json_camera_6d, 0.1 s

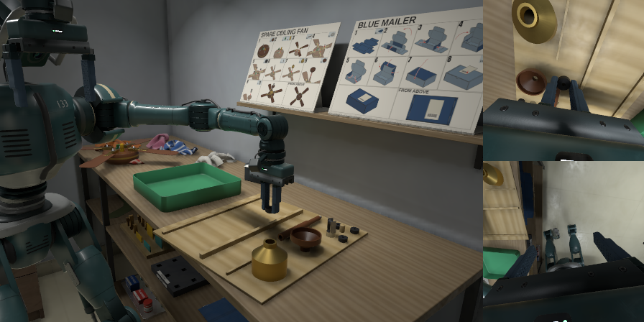R -319 -111 601, -1 96 26, -56 22 -80, 110. L 76 120 905, 0 97 26, -69 -19 70, 24. Base. Camera 477, 1 -96 -26
{"right": {"position": [-0.319, -0.111, 0.601], "rotation": [0.828, 0.154, -0.540, -0.561, 0.216, -0.799], "gripper": 0.110}, "left": {"position": [0.076, 0.120, 0.905], "rotation": [-0.721, 0.175, -0.670, -0.693, -0.189, 0.696], "gripper": 0.024}, "base": [0.000, 0.000, 0.000]}

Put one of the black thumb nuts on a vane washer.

{"right": {"position": [-0.318, -0.111, 0.600], "rotation": [0.828, 0.154, -0.540, -0.561, 0.216, -0.799], "gripper": 0.110}, "left": {"position": [0.076, 0.107, 0.903], "rotation": [-0.720, 0.176, -0.671, -0.693, -0.191, 0.695], "gripper": 0.000}, "base": [0.000, 0.000, 0.000]}
